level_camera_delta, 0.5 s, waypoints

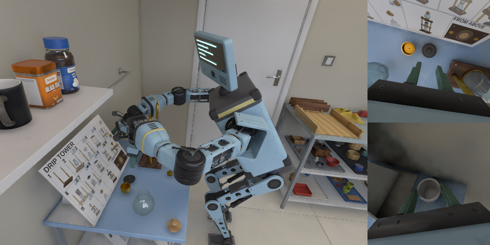R -378 686 996, -64 71 -30, -42 0 91, 57. L -186 635 740, -11 99 1, 8 0 100, 37. Base. Camera 754, 4 48 88, 100 -7 0

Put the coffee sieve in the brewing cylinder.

R500500500500500500485 L478543500500500501500 B500500500
